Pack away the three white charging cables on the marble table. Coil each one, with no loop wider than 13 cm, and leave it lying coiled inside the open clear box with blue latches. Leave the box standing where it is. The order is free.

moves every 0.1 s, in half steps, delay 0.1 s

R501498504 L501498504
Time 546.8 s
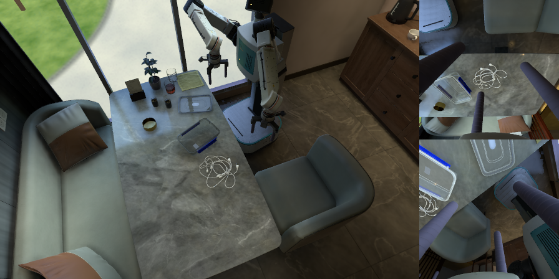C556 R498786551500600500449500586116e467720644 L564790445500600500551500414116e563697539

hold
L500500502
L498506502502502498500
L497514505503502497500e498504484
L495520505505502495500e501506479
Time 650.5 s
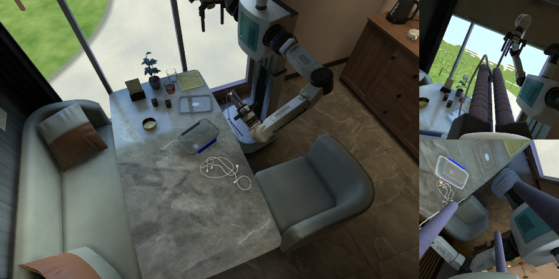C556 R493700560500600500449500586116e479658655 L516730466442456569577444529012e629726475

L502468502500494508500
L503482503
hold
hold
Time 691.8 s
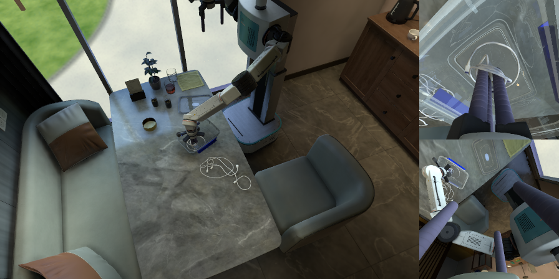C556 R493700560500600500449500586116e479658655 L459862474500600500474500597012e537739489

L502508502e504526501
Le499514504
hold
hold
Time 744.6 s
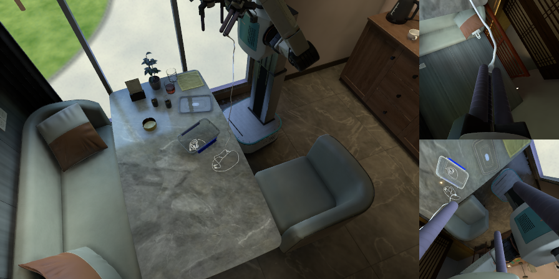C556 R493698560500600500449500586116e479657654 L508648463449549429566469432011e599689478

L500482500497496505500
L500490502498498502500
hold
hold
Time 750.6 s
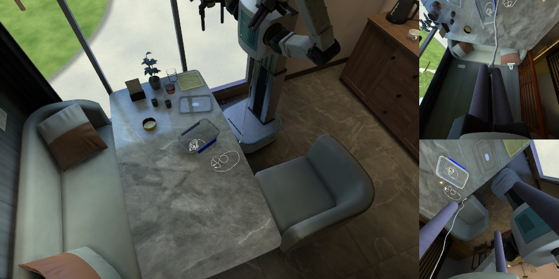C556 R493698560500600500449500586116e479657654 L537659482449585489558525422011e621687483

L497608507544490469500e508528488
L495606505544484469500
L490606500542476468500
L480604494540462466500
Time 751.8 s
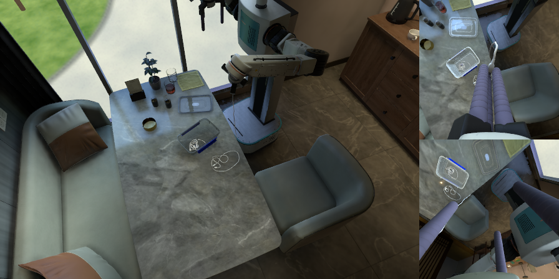C556 R493698560500600500449500586116e479657655 L521730474501586551593481531011e612697477

L471570490524442462500
L480538494532442480500e495508497
L488506501539440501500e540524495
L495482505544444515500
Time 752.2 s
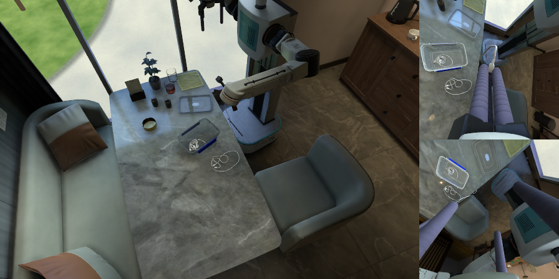C556 R492698559500600500449500586116e479657655 L515743472494572569564450558011e605697476

L500470508548452522500
L500464508552456523500
L496460509561460523500
L494458510569464525500
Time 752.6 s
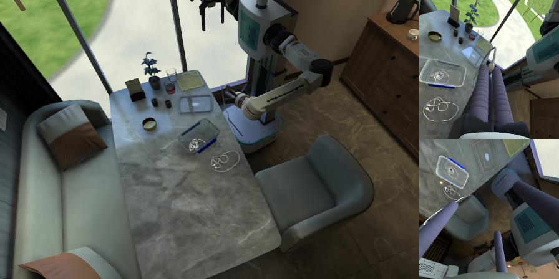C556 R493698560500600500449500586116e479657655 L514737472457539581550435558011e622711475

L496454509578470525500
L499454506580476525500
L501458506575486524500
L502464508565494522500
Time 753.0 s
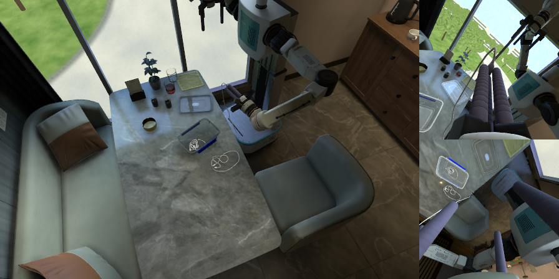C556 R492698560500600500449500586116e479657655 L513728473438483576554420526011e635731477

L499474506545498516500
L501484504525498509500
L503490503511500504500
L503496505
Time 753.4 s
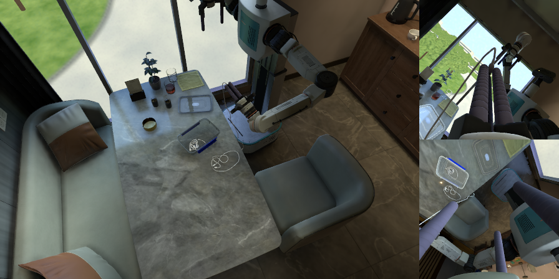C556 R492698560500600500449500586116e479657655 L513724473439455565561421503011e637734478

hold
hold
hold
hold
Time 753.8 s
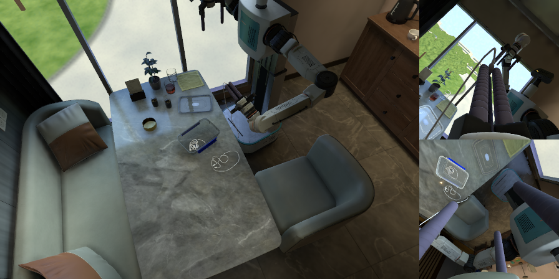C556 R493698560500600500449500586116e479657655 L513724473440455565562421502011e637734478

hold
hold
L500496508500496508500
L495496513498492519500
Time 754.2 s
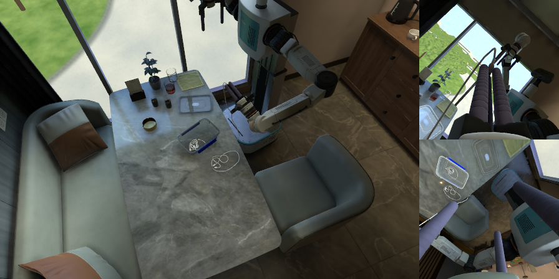C556 R493698560500600500449500586116e479657655 L513724473440454565562422503011e637734478

L491496516489484533500
L489496517476474547500
L492498512464464551500
L495498507456458551500
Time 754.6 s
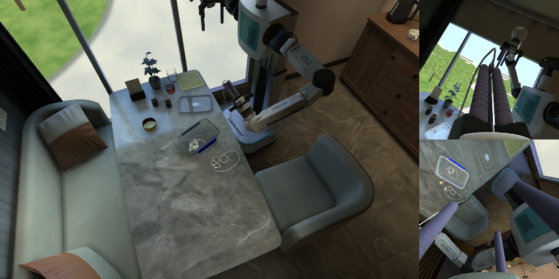C556 R492698560500600500449500586116e479657655 L511724476444446563580444523011e632729476

L498496502451456548500
L500496500449456548500
L500496500448458549500
L498496500448458549500
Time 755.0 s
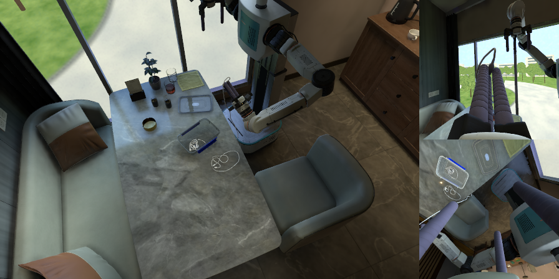C556 R493698560500600500449500586116e479657655 L510724476443448564578491562011e632728476

L498494500446458549500
L500494502446458551500
L502494502444460552500
L502494502442460552500
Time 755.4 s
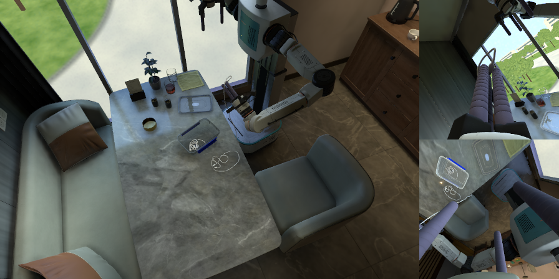C556 R492698560500600500449500586116e479657655 L509723475442453566548546575011e632729476

L502492502443460554500
L502494502443462554500
L502494502441462555500
L504492501437462555500
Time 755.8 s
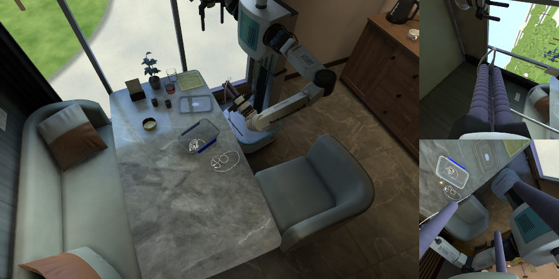C556 R493698560500600500449500586116e479657655 L510722474440458568500585552011e633730477

L508492500431464557500
L508494500427466558500
L509494502425468558500
L509494502425470558500
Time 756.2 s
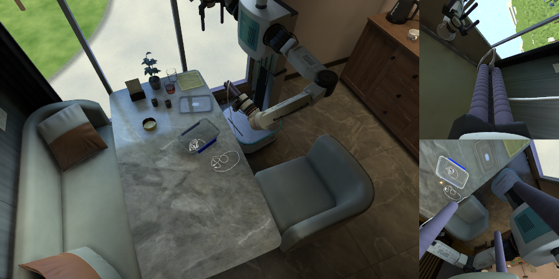C556 R493698560500600500449500586116e479657655 L511722473437469571453588497011e636732478

L509496502423474560500
L509498502423478560500
L509498502427480560500
L507498503431484559500
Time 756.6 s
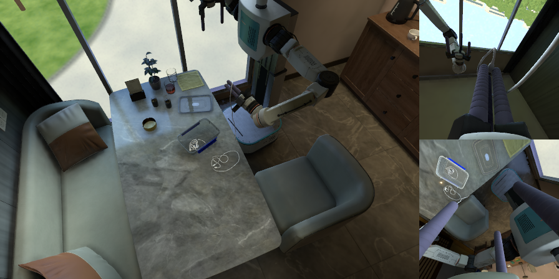C556 R493698560500600500449500586116e479657655 L513721473435481573427542446011e638734479

L505500505436486560500
L506500507440488559500
L506502507443488558500
L504500507444490560500
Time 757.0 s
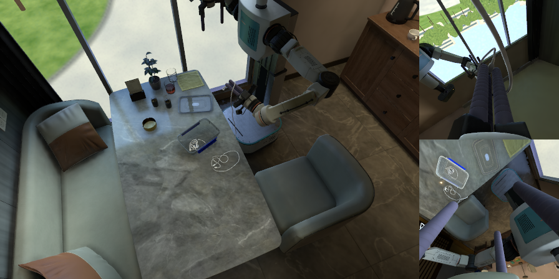C556 R493698560500600500449500586116e479657655 L514722473434487574429477433011e639736479

L501502506446490559500
L501502506445490558500
L501502506445490558500
L501502506445492558500
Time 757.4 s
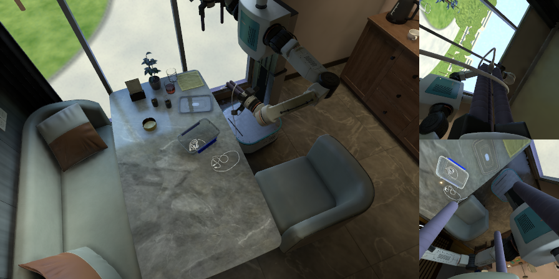C556 R493698560500600500449500586116e479657655 L514723474434489574457425450011e639737480

L501502504445492558500
L501502504445492558500
L501502504447492557500
L500500502451492554500
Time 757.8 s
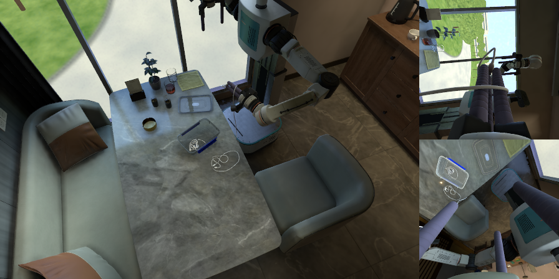C556 R493698560500600500449500586116e479657655 L514724474434490574499401486011e639737479

L500500502462494539500
L501498504477498524500
L501498504490500510500
L501498504497500503500
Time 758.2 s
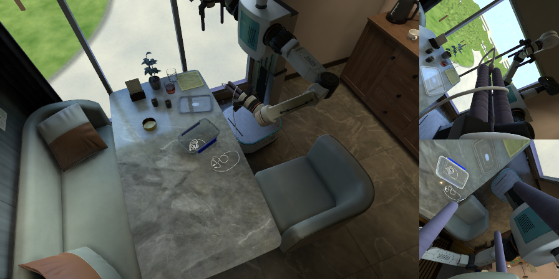C556 R493698560500600500449500586116e479657655 L514724473434491574525404510011e639737479

hold
hold
hold
hold
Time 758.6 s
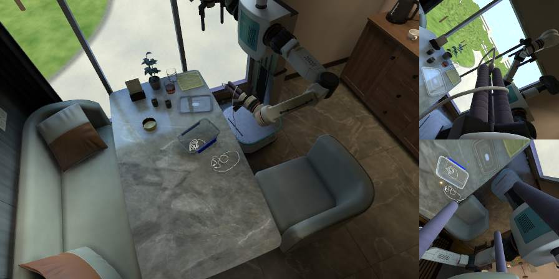C556 R493698560500600500449500586116e479657655 L514724473434491574525404511011e638737479

hold
hold
L501498504494494493500
L500498502488488484500
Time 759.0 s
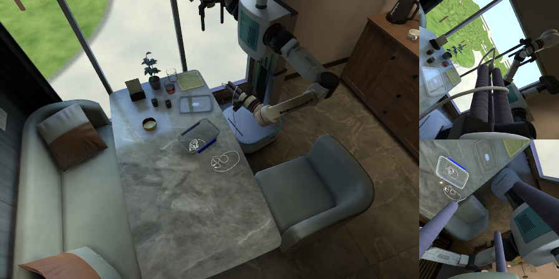C556 R493698560500600500449500586116e479657655 L513725473433492574524404511011e638737479

L502498502483482477500
L502498500480476474500
L500498498479474472500
L499498496479470470500
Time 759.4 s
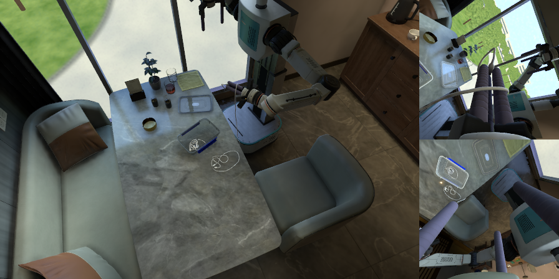C556 R493698560500600500449500586116e479657655 L513725472423514563504404526011e642743482

L499498494481466470500
L499498494481462470500
L501498494481460470500
L501498494485458471500
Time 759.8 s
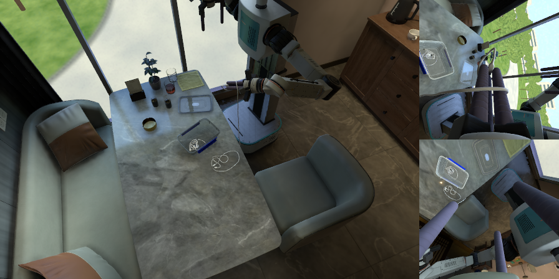C556 R493698560500600500449500586116e479657655 L513725471416540538474411536011e645745484

L501498494489456472500
L499498494492454473500
L501494494492452473500
L501492494495450477500
